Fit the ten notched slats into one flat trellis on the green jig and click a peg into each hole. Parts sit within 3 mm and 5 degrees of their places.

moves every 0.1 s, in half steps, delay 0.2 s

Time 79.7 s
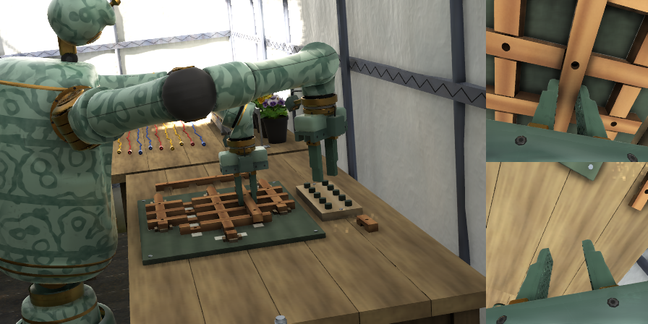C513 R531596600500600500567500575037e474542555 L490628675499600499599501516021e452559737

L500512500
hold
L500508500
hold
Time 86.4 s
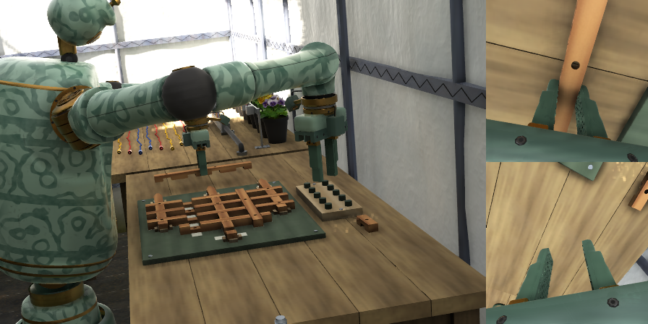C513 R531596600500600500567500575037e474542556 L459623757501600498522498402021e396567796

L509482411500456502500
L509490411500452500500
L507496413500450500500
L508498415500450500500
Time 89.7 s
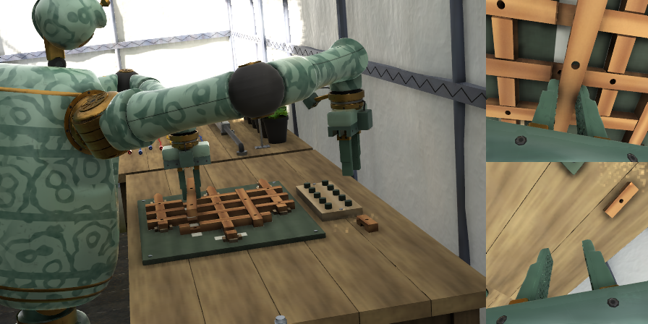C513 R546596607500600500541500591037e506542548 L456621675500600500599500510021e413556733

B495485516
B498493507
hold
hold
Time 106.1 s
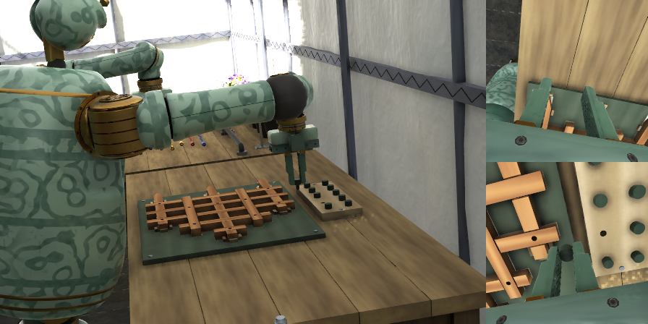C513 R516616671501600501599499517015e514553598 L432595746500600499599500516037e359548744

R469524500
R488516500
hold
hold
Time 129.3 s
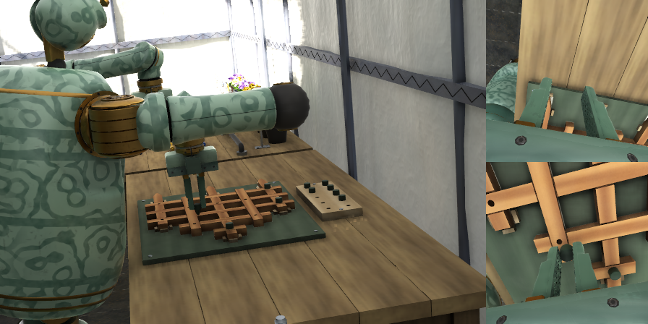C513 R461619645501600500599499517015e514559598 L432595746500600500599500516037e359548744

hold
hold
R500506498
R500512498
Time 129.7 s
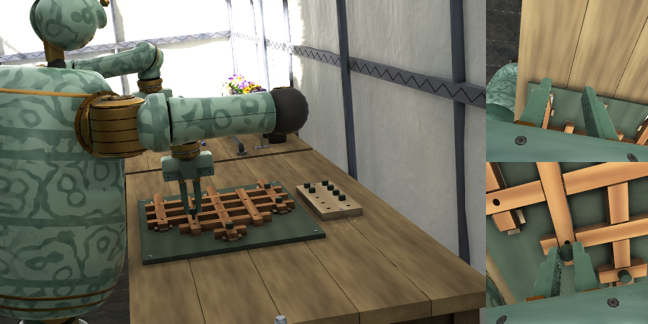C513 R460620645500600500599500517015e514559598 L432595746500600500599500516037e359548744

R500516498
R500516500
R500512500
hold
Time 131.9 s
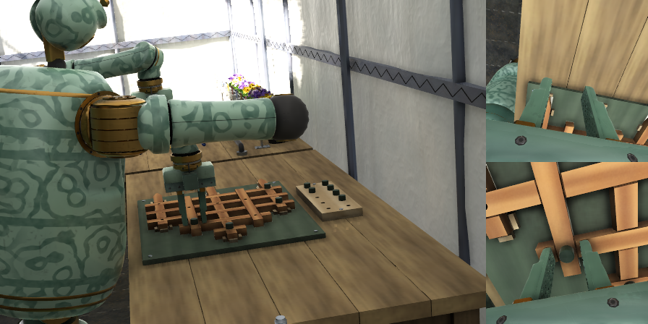C513 R460625645500600500599500517031e514562598 L432595746500600500599500516037e359548744

R578456523
R606470532
R619484536
R625494537
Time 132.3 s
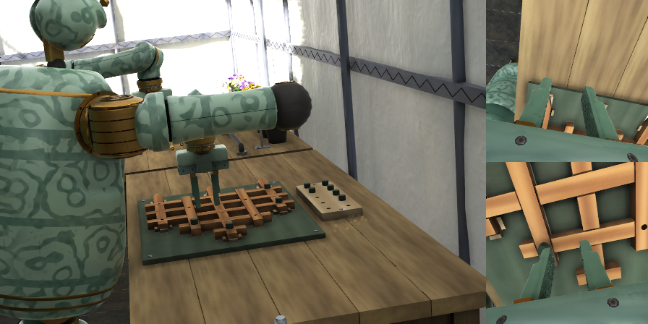C513 R474616649500600500599500517031e516555591 L432595746500600500599500516037e359548744

R628498538
R626500539
R626500539500500498500
R626500539
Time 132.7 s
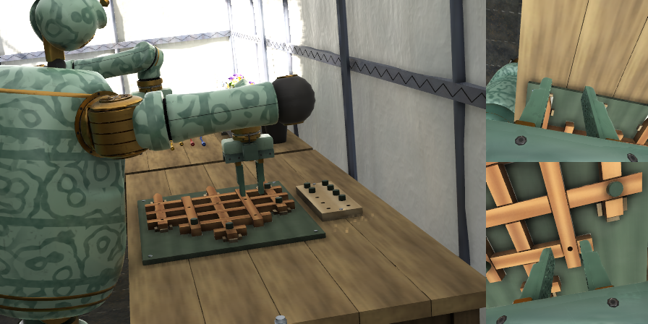C513 R500616658499600500599501517031e517553588 L432595746500600500599500516037e359548744

R623500537
R623502537
R617504536
R604510533
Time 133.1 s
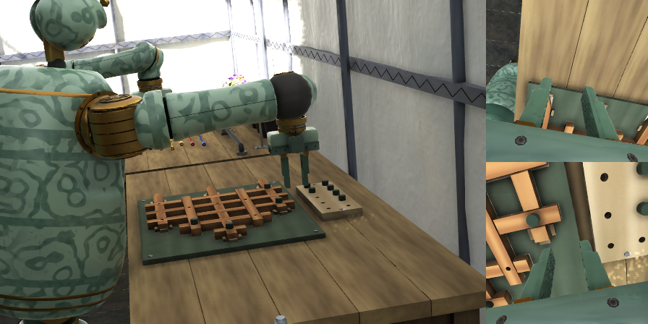C513 R526616666499600500599501517031e515552595 L432595746500600500599500516037e359548744

R585514528
R559518519
R535520512
R515516505
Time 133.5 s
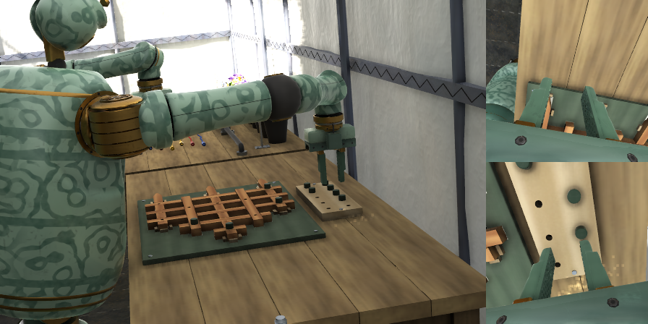C513 R544618672499600500599501517031e511555608 L432595747500600500599500516037e359548744

hold
hold
hold
R500512500
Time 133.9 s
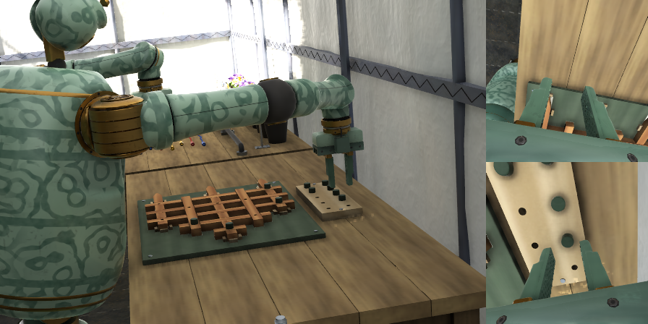C513 R546620672500600500599500517031e509556610 L432595746500600500599500516037e359548744

R502524500
R500532500
R500528500500500500494
R498524500
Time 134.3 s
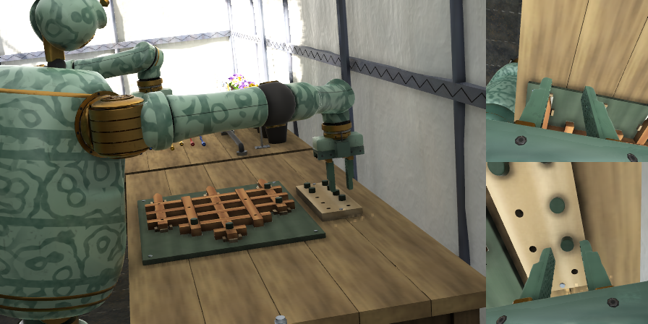C513 R547624672500600500599500517031e509559611 L432595746500600500599500516037e359548744

R500518500
hold
R500502498
hold
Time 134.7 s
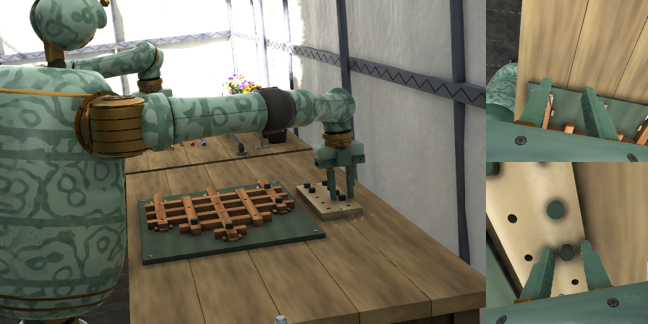C513 R547629673500600500599500517025e508561612 L432595746500600500599500516037e359548744

R500498498500500498475
hold
hold
hold
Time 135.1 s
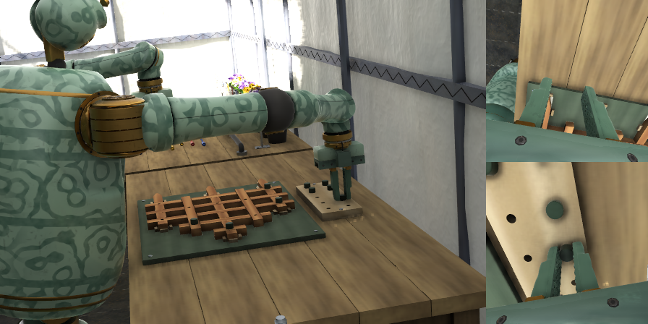C513 R547629672501600500599500517015e508561612 L432595746500600500599500516037e359548744

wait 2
R498482500
R494462499
R473442497
R444438493
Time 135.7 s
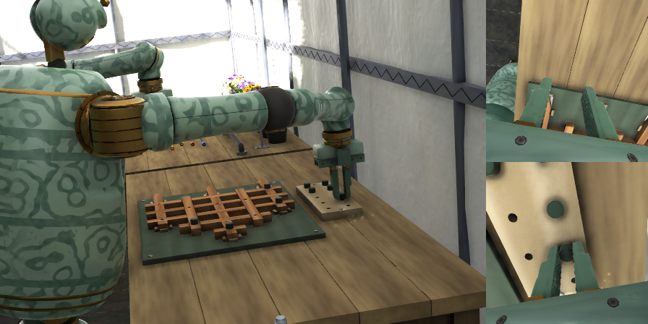C513 R546625673501600500599499517015e509559611 L432595747500600499599500516037e359548744

R410452489
R389474485500500502500
R377490485
R375496484e509504472
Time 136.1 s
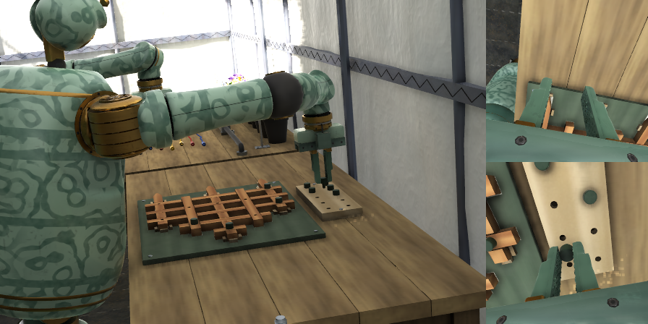C513 R530616671501600500599499517015e514552600 L432595746500600499599500516037e359548744

R373498484
R373500484
R373500486
R373500486
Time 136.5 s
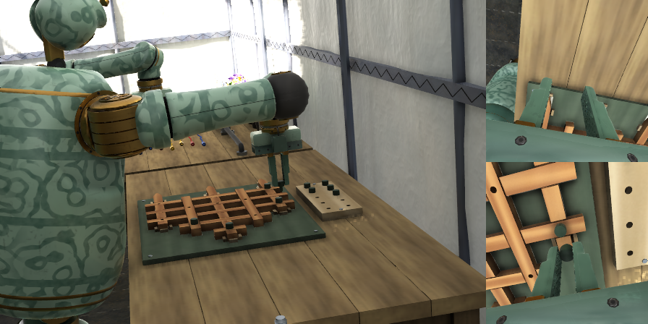C513 R504615667501600500599499517015e515552596 L432595746500600499599500516037e359548744

R373500484
R373500484
R373500486
R373500486
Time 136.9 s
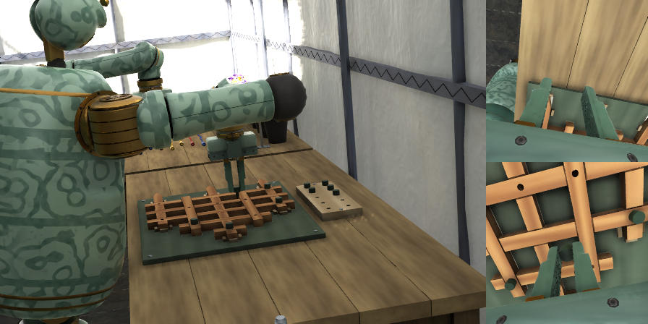C513 R478615664501600500599499517015e513553601 L432595746500600499599500516037e359548744

R375502486500500502500
R381504485
R395508486
R415512490
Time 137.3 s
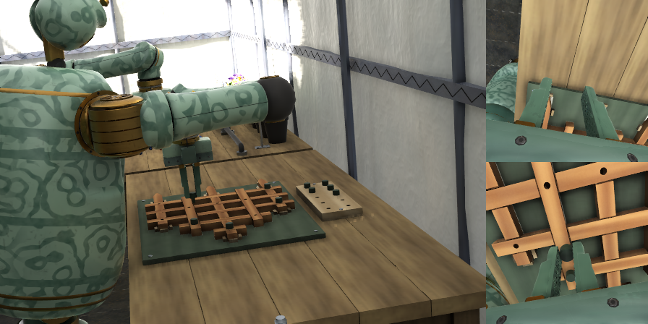C513 R453616661501600500599499517015e507556614 L432595746500600500599500516037e359548744

R442518493
R466522494
R485514497
hold
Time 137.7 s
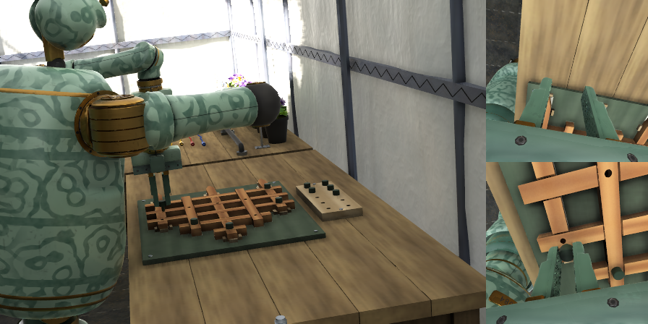C513 R440619659500600500599500517015e502560622 L432595746500600500599500516037e359548744

hold
hold
R502506500
R504514499
R504518499
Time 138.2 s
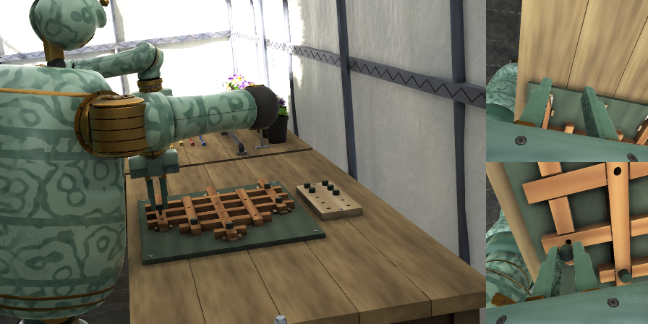C513 R440620659500600500599500517015e501561622 L432595746500600500599500516037e359548744

R502518500
R500512500
hold
hold
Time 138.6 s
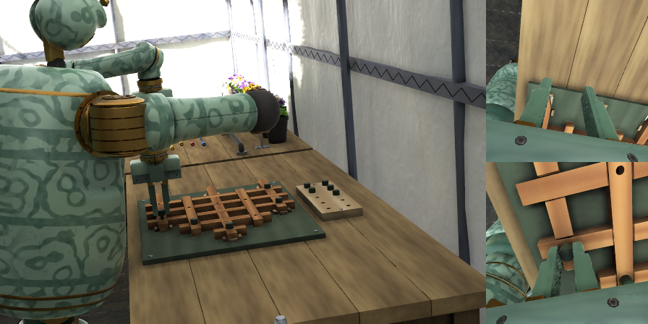C513 R440624659500600500599500517015e502563622 L432595746500600500599500516037e359548744

R500510500
R500520500
R500524500
R500526500
hold
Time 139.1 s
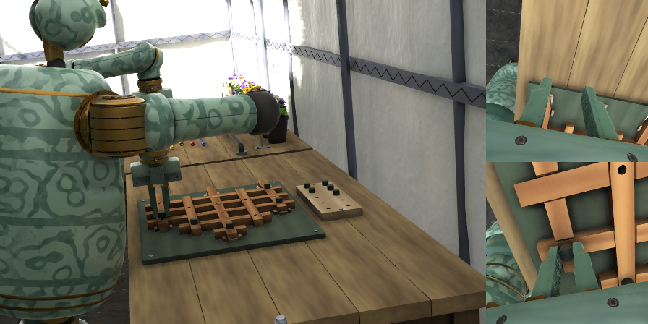C513 R440625659500600500599500517015e501564622 L432595746500600500599500516037e359548744

R500518500
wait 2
R500510500
R500502500500500500516
R500500500
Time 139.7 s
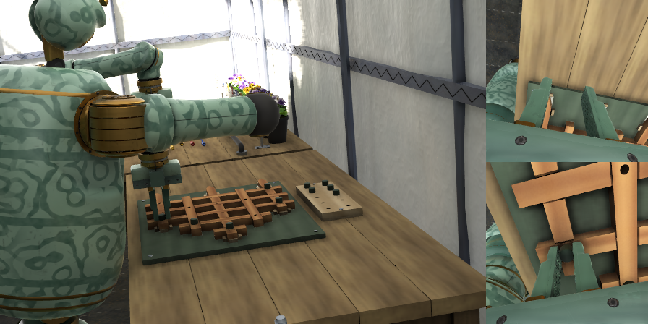C513 R440626659500600500599500517015e501564622 L432595746500600500599500516037e359548744

hold
R498498498
hold
hold
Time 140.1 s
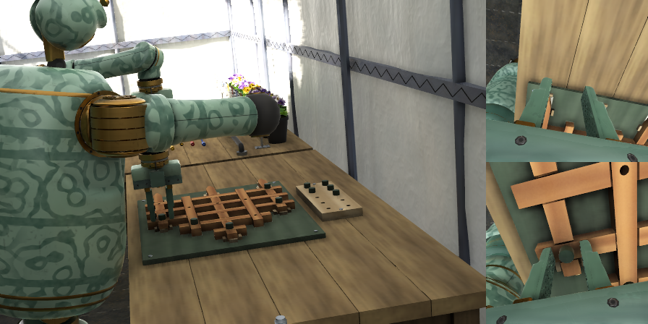C513 R440626659500600500599500517031e501564622 L432595746500600500599500516037e359548744

R500496500
R500482500
R500464498
R500444498
R500432500
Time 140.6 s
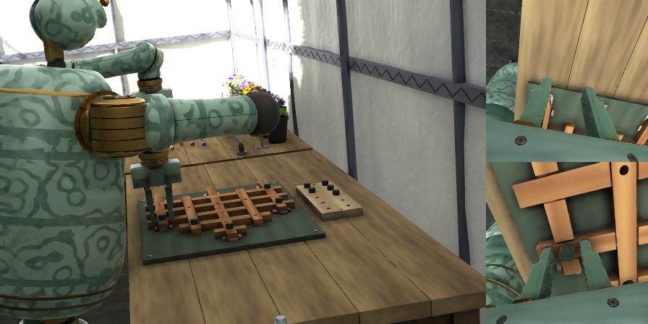C513 R440624659500600500599500517031e502562622 L432595746500600500599500516037e359548744

R498440500
R498458498e502484500
R500478498e502496500
R500492498e502500500
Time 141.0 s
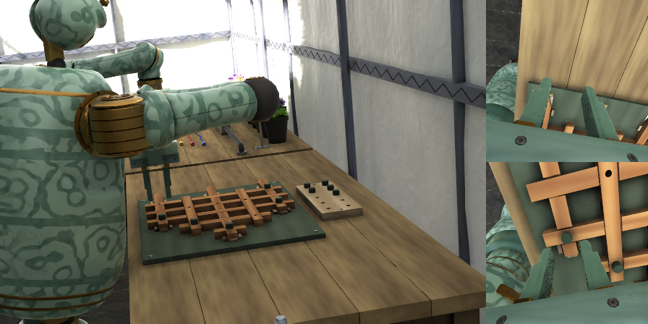C513 R440612659500600500599500517031e502555622 L432595746500600500599500516037e359548744

hold
hold
B501502501
B505508504
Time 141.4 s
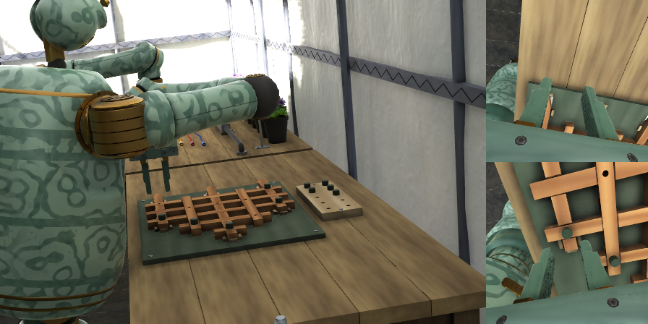C513 R440610659500600500599500517031e502555622 L432595746500600500599500516037e359548744

B510516507
B515524511
B518530514
B519534515
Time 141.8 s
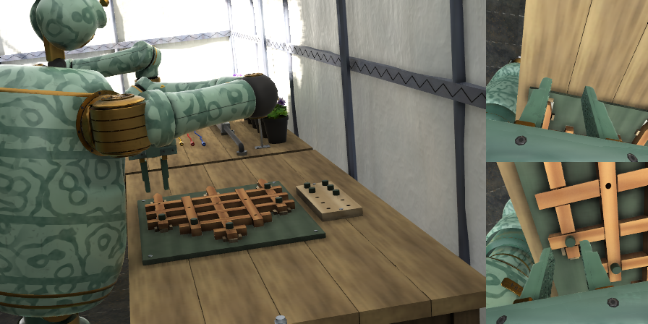C513 R438610667500600500598500519031e501555631 L429595754500600500598500518037e356548751

B519534515
B519531514
R500500498500500502500 B516526512
B512520509
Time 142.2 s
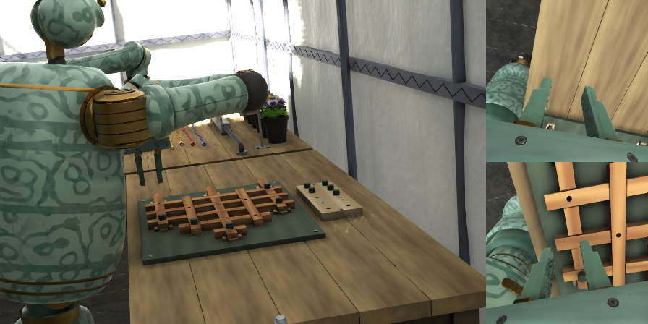C513 R432610685500600500597500523031e496555652 L419595772500600499598500522037e346548765

B507512505
hold
hold
hold
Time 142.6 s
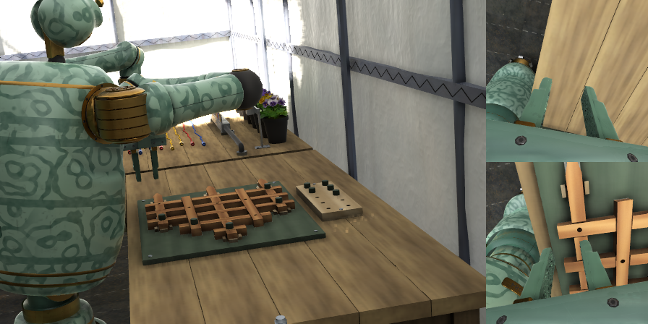C513 R429610693499600500597501525031e494555660 L415595779500600499597500524037e342548771

hold
hold
R518500499
R540500496
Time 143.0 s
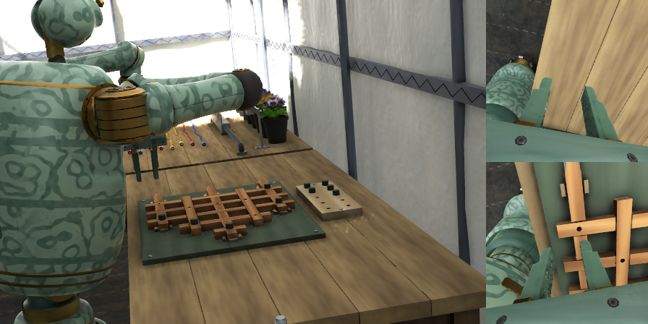C513 R430610692499600500597501525031e495556660 L415595779500600499597500523037e342548771

R570500494
R594500492
R612502490
R620502491
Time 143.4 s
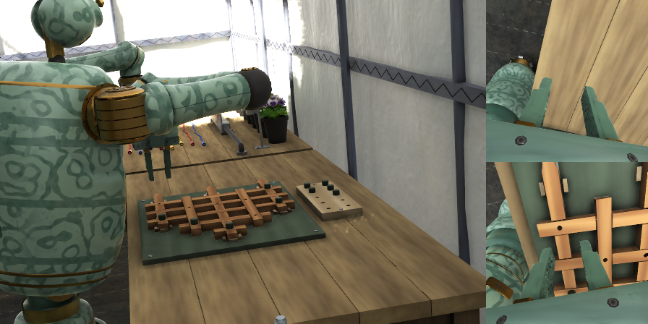C513 R443610692499600500597501525031e502554650 L415595779500600499597500523037e342548771

R624502490500500498500
R626502490
R624500490
R624500490
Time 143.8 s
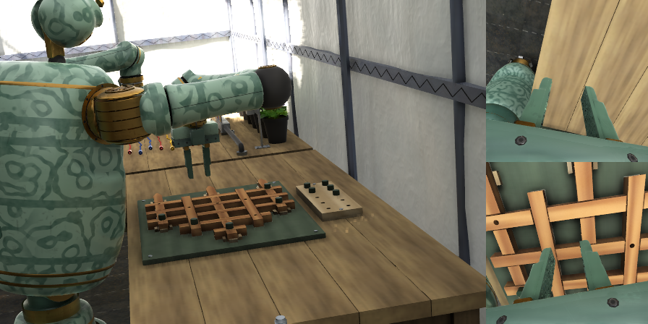C513 R468611690499600500597501525031e511552631 L415595779500600500597500523037e342548771

R624502490500500498500
R624502490
R624500490
R622500490
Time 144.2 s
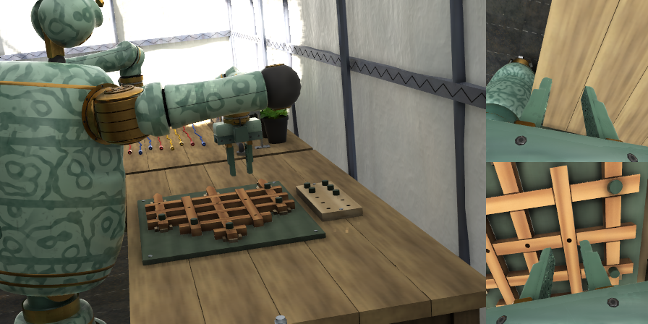C513 R494612688499600500597501525031e513551618 L415595779500600500597500523037e342548771

R624502490
R623502492
R621506493
R615510492499500496500
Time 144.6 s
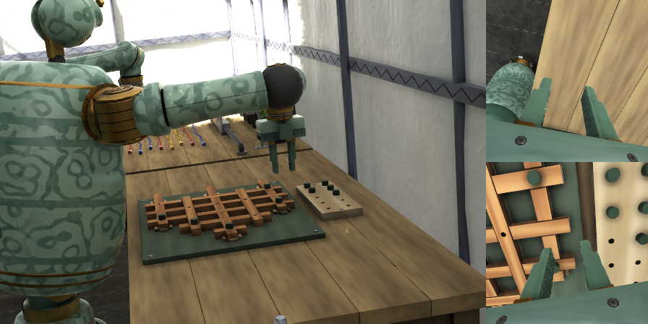C513 R520612686499600500597501525031e514550614 L415595779500600500597500523037e342548771

R597520493
R575526496
R547530499
R524528499
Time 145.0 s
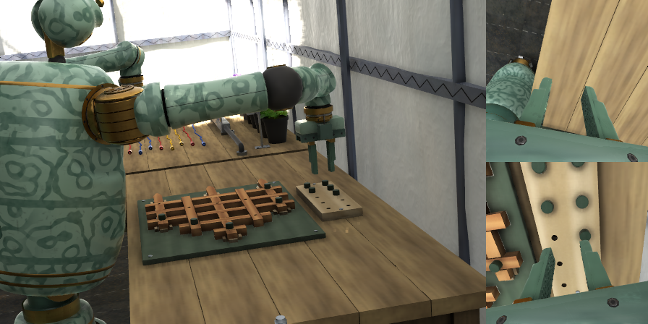C513 R541616685499600500597501525031e514552618 L415595779500600500597500523037e342548771

R506518501
R500506502
hold
hold
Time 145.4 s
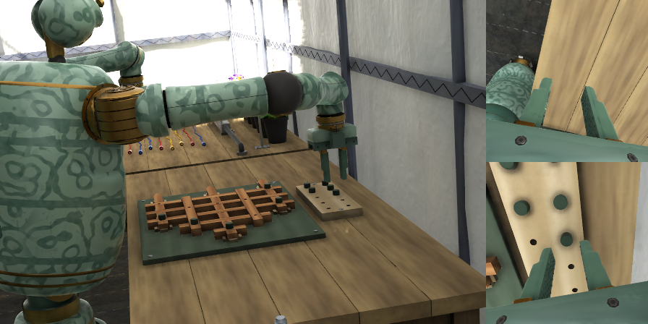C513 R544620685500600500597500525031e513554620 L415595779500600500597500523037e342548771

R498512500
R498524500502500500500
R498532500
R500532500502500500494
